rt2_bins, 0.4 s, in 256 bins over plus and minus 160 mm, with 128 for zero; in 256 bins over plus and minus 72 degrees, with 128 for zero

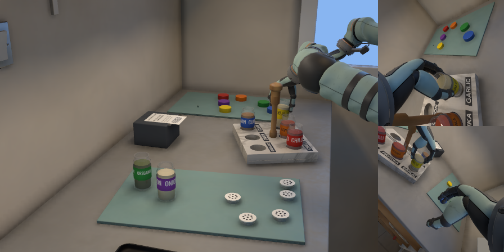R 631 -240 146, 0 0 -100, 80 61 0, 54, tips 13 6 105, 20 72 105, 5 73 105. L 657 -28 100, 0 0 -100, -100 0 0, 37, tips 15 -12 105, 20 -61 105, 5 -62 105. Base. Camera -95 1113 530, 67 -65 -35, -70 -72 -1

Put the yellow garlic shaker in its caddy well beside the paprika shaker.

0 128 128 128 128 128 128 82 128 128 128 128 128 128 128 128 128 128 129 116 128 128 128 186 128 128 128 128 128 128 128 128 128 128 128 128
